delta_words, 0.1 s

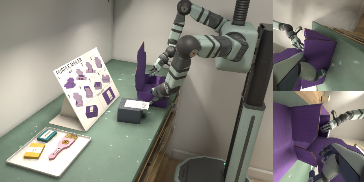R 114 612 1605, -72 69 8, -12 -2 -99, 34, tips 12 4 91, 13 65 92, 6 37 62, -8 33 57. L 115 675 1364, -51 83 22, -17 15 -97, 5, tips 17 -31 104, 18 -48 104, 3 -49 105, -11 -50 102. Base. Camera 699, 3 41 91, 100 -7 0

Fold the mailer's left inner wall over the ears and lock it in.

R right 15 up 3 away 1 tipnear 2 cw 5 tipright 7 close 6t501505499i500500500m500500500r500500499 L down 7 near 2 tipleft 2 close 5t497482492i500504499m500505498r500502499 B500500500
